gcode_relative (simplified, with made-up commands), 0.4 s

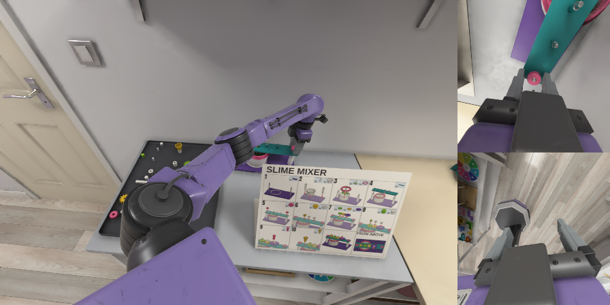R 348 -376 304, 0 0 -100, 0 -100 0, 94. L 645 426 116, 0 0 -100, 45 89 1, 39. Base. Head 58 46. Camera 93 68 711, 37 59 -72, 85 -53 0

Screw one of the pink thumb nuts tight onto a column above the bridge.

T2 G91 G1 X0.3 Y-0.1 Z0.5 A-0.4 B-0.3 C35.0 S38.6
